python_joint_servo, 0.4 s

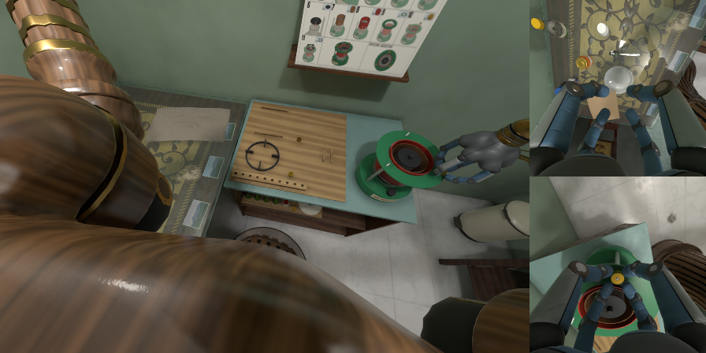R joints 75 97 -99 110 93 -79 -93, 593 -467 994, -1 0 -100, -60 80 0, 31, tips 0 -26 179, 25 0 178, 0 25 179, -25 0 178. L joints 42 109 78 116 -112 -92 -2, -8 730 1211, 0 1 -100, 93 -37 0, 50, tips 0 35 179, 35 0 178, 0 -34 179, -35 0 179. Torso joints 331. Base. Camera 91 23 1553, 39 16 -91, 37 -93 0
right.servo_j([1.315, 1.688, -1.732, 1.927, 1.626, -1.384, -1.621])
right.gripper.move(0.031)
right.move_thumb(0.000, -0.026, 0.179)
right.move_index(0.025, 0.000, 0.178)
right.move_middle(0.000, 0.025, 0.179)
right.move_ring(-0.025, 0.000, 0.178)
left.servo_j([0.736, 1.910, 1.366, 2.017, -1.957, -1.598, -0.035])
left.gripper.move(0.050)
left.move_thumb(0.000, 0.035, 0.179)
left.move_index(0.035, 0.000, 0.178)
left.move_middle(0.000, -0.034, 0.179)
left.move_ring(-0.035, 0.000, 0.179)
torso.move(0.331)
base.move(0.000, 0.000, 0.000)

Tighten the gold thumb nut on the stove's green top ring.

right.servo_j([1.318, 1.658, -1.726, 1.929, 1.598, -1.398, -2.383])
right.gripper.move(0.032)
right.move_thumb(0.000, -0.026, 0.178)
right.move_middle(0.000, 0.025, 0.178)
left.servo_j([0.737, 1.905, 1.375, 2.023, -1.949, -1.591, -0.038])
left.move_index(0.035, 0.000, 0.179)
left.move_middle(0.000, -0.035, 0.179)
left.move_ring(-0.034, 0.001, 0.179)
torso.move(0.338)
